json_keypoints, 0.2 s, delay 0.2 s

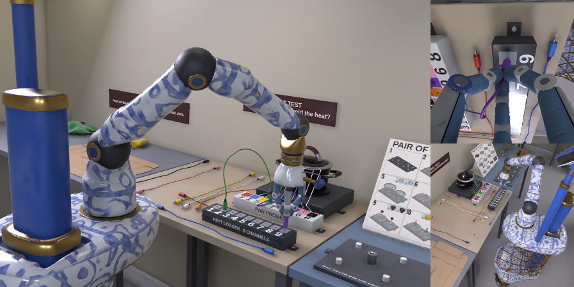R 339 -400 96, 10 4 -99, -75 66 -4, 2, tips 0 -8 146, 8 5 146, -8 5 147. Base. Camera -822 -814 590, 84 48 -24, 50 -87 4
{"arm": {"points": [327.1, -404.6, 215.5, 346.6, -406.8, 96.7, 330.4, -392.5, 95.7], "thumb": [0.0, -7.6, 146.5], "index": [8.3, 5.2, 146.0], "middle": [-7.7, 4.6, 146.8]}, "base": [0.0, 0.0, 0.000]}

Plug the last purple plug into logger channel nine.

{"arm": {"points": [327.4, -404.3, 212.6, 346.4, -405.9, 93.7, 331.4, -392.7, 92.9], "thumb": [0.0, -3.6, 144.7], "index": [0.3, -0.9, 140.5], "middle": [-5.0, 4.7, 145.9]}, "base": [-0.1, 0.2, 0.000]}
